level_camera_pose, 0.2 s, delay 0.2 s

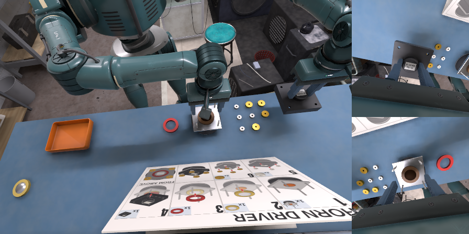R 36 488 266, -1 100 0, -100 -1 -6, 72. L 309 457 286, 0 100 1, -100 0 -7, 41. Base. Camera 587, -12 89 45, 99 13 0
R509622317499600500400499494072 L577614321500600501400500493041 B500500500

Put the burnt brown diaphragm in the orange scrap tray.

R509627317500600499400500494072 L577614321500600501400500493025
